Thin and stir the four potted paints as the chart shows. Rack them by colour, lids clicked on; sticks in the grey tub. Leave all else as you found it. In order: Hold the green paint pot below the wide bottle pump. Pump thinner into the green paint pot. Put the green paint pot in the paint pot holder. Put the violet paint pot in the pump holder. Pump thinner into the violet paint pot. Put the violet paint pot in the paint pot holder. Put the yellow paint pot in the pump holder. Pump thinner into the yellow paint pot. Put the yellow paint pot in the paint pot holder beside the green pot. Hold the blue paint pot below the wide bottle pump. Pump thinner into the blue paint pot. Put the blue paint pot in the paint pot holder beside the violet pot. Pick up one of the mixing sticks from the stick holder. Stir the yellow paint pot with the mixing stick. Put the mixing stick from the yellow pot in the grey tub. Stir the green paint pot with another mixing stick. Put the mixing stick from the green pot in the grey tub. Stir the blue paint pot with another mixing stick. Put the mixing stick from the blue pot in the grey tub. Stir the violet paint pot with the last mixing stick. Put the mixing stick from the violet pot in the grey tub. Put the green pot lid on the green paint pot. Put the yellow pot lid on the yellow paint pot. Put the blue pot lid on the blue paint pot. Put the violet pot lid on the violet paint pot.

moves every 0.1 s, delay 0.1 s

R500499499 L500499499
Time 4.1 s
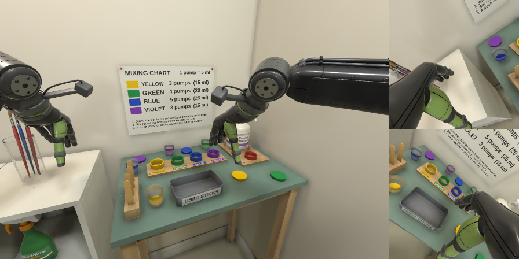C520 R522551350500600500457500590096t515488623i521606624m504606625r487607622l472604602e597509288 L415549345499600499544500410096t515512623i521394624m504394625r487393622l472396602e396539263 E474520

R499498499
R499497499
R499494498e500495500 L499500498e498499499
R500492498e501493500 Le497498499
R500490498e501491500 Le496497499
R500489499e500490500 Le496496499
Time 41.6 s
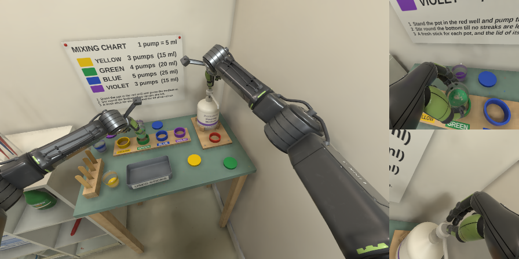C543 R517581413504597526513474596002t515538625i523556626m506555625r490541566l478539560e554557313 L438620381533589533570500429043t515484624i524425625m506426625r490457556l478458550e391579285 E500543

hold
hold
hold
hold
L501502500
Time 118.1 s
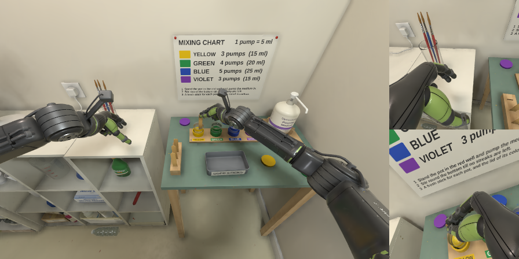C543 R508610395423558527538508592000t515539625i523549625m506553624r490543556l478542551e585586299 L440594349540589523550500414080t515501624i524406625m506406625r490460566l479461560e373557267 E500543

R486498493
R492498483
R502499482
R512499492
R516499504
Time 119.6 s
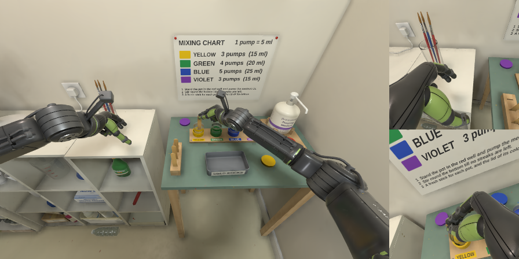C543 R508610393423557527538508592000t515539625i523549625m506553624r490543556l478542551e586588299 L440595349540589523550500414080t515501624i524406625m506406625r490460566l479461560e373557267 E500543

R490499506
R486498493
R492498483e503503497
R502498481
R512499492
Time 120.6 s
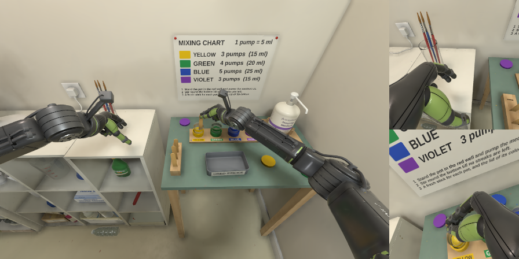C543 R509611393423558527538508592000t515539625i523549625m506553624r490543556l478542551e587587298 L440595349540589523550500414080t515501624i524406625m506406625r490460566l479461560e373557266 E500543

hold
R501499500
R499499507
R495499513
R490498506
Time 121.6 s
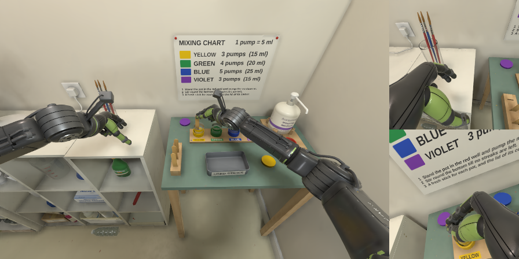C543 R505610392423558527538508592000t515539624i523550625m506553624r490543556l478542551e585588299 L440595349540589523550500414080t515501624i524406625m506406625r490460566l479461560e374557266 E500543

R509499515
R499499516e490490510
R490498506
R487498493
R493499483
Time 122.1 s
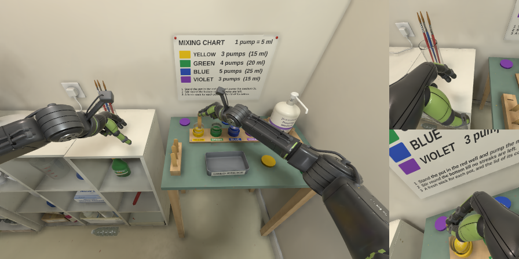C543 R506610397423558526538508592000t515539624i523550625m506553624r490543556l478542551e583585301 L440595349540589523550500414080t515501624i524406625m506406625r490460566l479461560e373557266 E500543

R502499482
R512499492
R515499504
R509499514
R500499516
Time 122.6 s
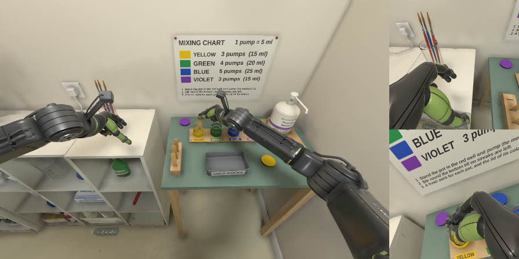C543 R508610393423557527538508592000t515539624i523550625m506553624r490543556l478542551e586587299 L440595349540589523550500414080t515501624i524406625m506406625r490460566l479461560e373557267 E500543

R490498506
R486498493
R492499484
R502499481
R512499492e512498496
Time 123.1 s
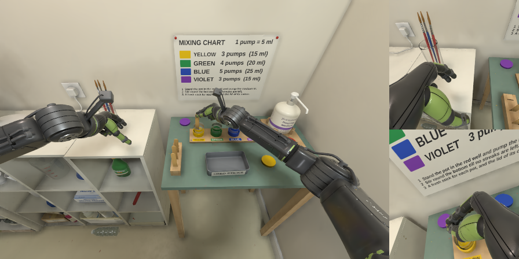C543 R504610394423558526538508592000t515539624i523550625m506553624r490543556l478542551e583587300 L440595349540589523550500414080t515501624i524406625m506406625r490460566l479461560e374557266 E500543

R516499504
R510498514
R500499516
R489498507
R486499493
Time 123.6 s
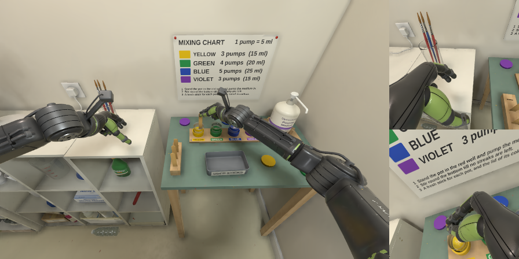C543 R508610396423557527538508592000t515539624i523550625m506553624r490543556l478542551e584585300 L440594349540589523550500414080t515501624i524406625m506406625r490460566l479461560e373557267 E500543

R493498484
R502498481
R512499491i500498499m499493496
R516500504
R510499515
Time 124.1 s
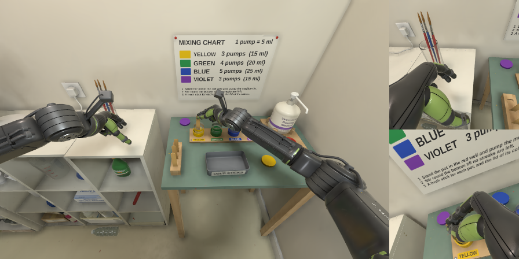C543 R506610392423558527538508592000t515539624i523550625m506552624r490543556l478542551e586588299 L440594349540589523550500414080t515501624i524406625m506406625r490460566l479461560e373557267 E500543

R499499517
R489499506e488495507
R486499493
R493498483
R502499481
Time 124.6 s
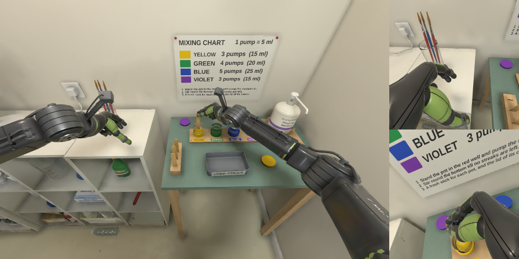C543 R505610396423558526538508592000t515539624i524550625m506552624r490543556l478542551e583586300 L440595349540589523550500414080t515501624i524406625m506406625r490460566l479461560e374557266 E500543

R512498492
R516499505
R509499514
R500500516
R490498506
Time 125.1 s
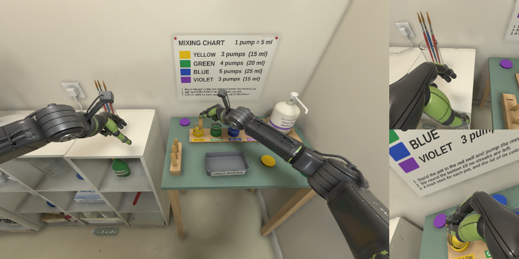C543 R508611395423558527538508592000t515539624i524550625m506552624r490543556l478542551e585586299 L440595349540589523550500414080t515501624i524406625m506406625r490460566l479461560e373557267 E500543

R486498493
R492498483
R502499481e511503494
R512499492
R516499503
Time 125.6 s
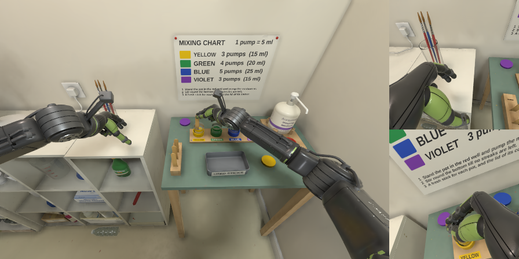C543 R505610392423558527538508592000t515539624i524550626m506552624r490543556l478542551e585587299 L440595349540589523550500414080t515501624i524406625m506406625r490460566l479461560e374557266 E500543

R512499505
R505499502
hold
hold
hold
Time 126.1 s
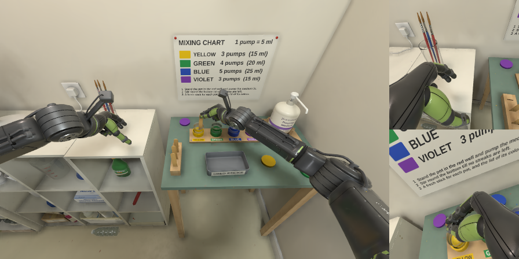C543 R509610393423558527538508592000t516539624i524550626m506552624r490543556l478542551e587586298 L440595349540589523550500414080t515501624i524406625m506406625r490460566l479461560e373557266 E500543

hold
hold
R498499508t501516494m500495498
R495499514
R490499507t500512496i499499499m500498500
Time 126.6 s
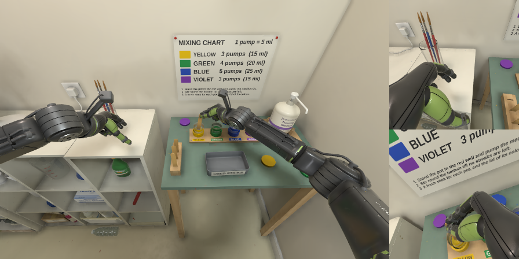C543 R509610395423558527538508592000t516540624i524550626m505551623r490543556l478542551e586586299 L440595349540589523550500414080t515501624i524406625m506406625r490460566l479461560e373557267 E500543

R487499493
R493498483
R502499481m500498499
R512499492
R515499504
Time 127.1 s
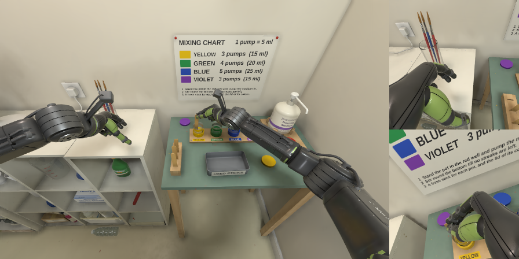C543 R505610392423558527538508592000t515540624i523550626m506552624r490543556l478542551e585587299 L440595349540589523550500414080t515501624i524406625m506406625r490460566l479461560e373557266 E500543

R509499514
R500500516
R490499507e488495508
R486498494
R492498484
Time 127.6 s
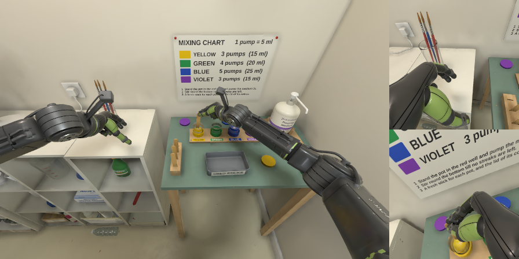C543 R507611397423558526538508592000t515540624i523550626m506552624r490543556l478542551e583585301 L440595349540589523550500414080t515501624i524406625m506406625r490460566l479461560e373557266 E500543

R502499481
R512499491
R516498504
R509499514
R499500516
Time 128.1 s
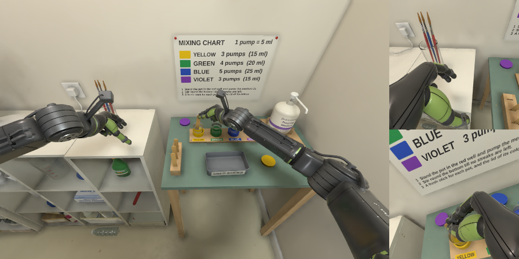C543 R508610393423557527538508592000t515540624i523550626m506552624r490543556l478542551e587587299 L440595349540589523550500414080t515501624i524406625m506406625r490460566l479461560e373557267 E500543

R490498507t500512495i500498499m500496498
R487498493
R492498483
R501499481e511503494
R512499492t503510497e512498496
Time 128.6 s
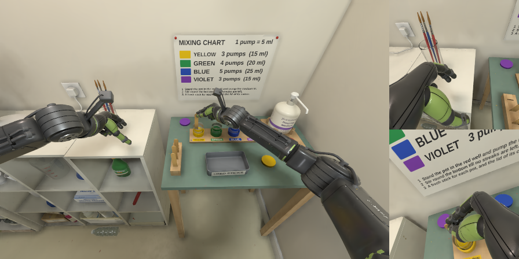C543 R504610394423558526538508592000t513541623i524550626m506552624r490543556l478542551e584587300 L440595349540589523550500414080t515501624i524406625m506406625r490460566l479461560e374557266 E500543

R516499505i499498499m500497499
R510499514t503509498
R500499516t503511496i499496498m500495498
R489499506t503512496i499496498
R485499493m499494498
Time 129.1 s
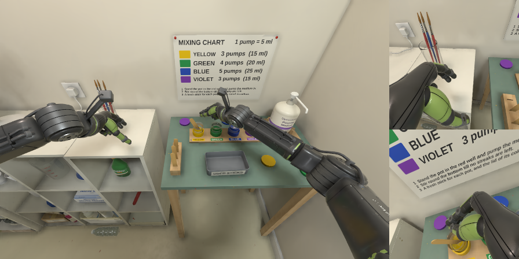C543 R508610396423557526538508592000t513544623i523547624m506552624r490543556l478542551e584585300 L440594349540589523550500414080t515501624i524406625m506406625r490460566l479461560e373557267 E500543

R492498483
R503498481t503504499i500501500m500497499r500501499l500501499
R513499492t503502500m500499500r500500501l500500501
R516499505t502502500i501502501r500499502l501499502
R509499514t502503499r500499504l501498503
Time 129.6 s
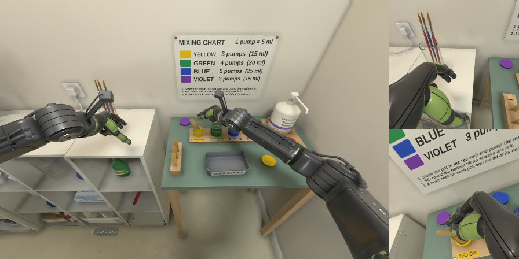C543 R506610392423558527538508592000t513543624i523547624m506552625r490543555l478542551e586587299 L440594349540589523550500414080t515501624i524406625m506406625r490460566l479461560e373557267 E500543

R499499516i501502500r500499503l501499503e489490509
R490498506t501502499r500499502
R486499494r500500501
R492499484r500500501
R502498481
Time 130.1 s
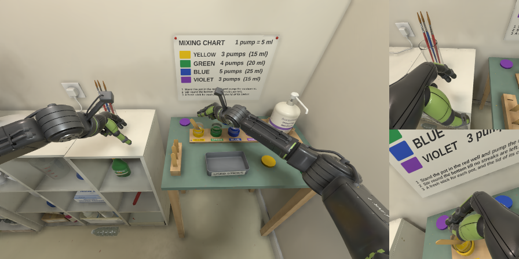C543 R505611396423558526538508592000t513542624i523548625m506552625r490541560l479541554e583585301 L440595349540589523550500414080t515501624i524406625m506406625r490460566l479461560e373557266 E500543

R513499491
R516499504
R509499514
R499499516
R490498506m500498499
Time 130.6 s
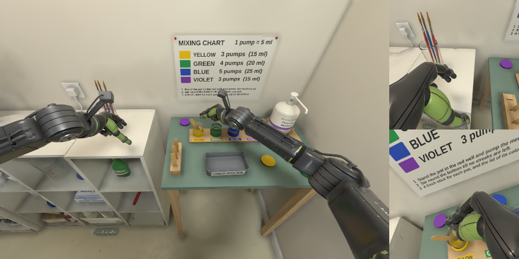C543 R508611395423558527538508592000t513542624i523547625m506552625r490541560l479541555e586586299 L440595349540589523550500414080t515501624i524406625m506406625r490460566l479461560e373557267 E500543

R487498494i501502500
R495493490
R505487493e508493500
R509477498t501502499
R506470501
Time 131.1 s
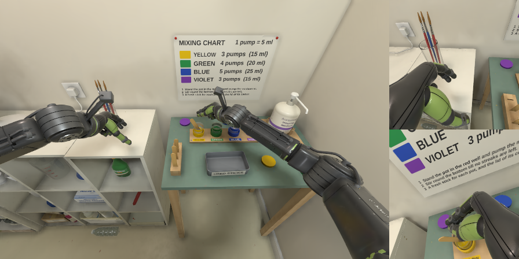C543 R506608394423558527538508592000t513542624i524547625m506552625r490541560l479541555e585585300 L440595349540589523550500414080t515501624i524406625m506406625r490460566l479461560e374557267 E500543

R502478501
R500491500
R500498499
hold
R502497499
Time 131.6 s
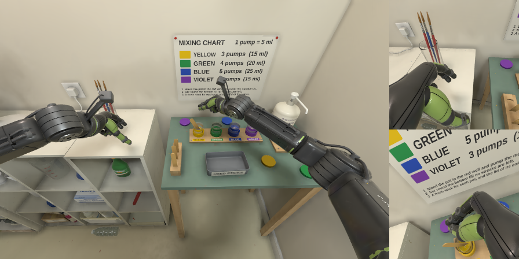C543 R507600395423558527538508592000t513542623i524547625m506552625r490541560l479541555e586581302 L440595349540589523550500414080t515501624i524406625m506406625r490460566l479461560e373557266 E500543

R502490500
R502483502
R502486502
hold
hold
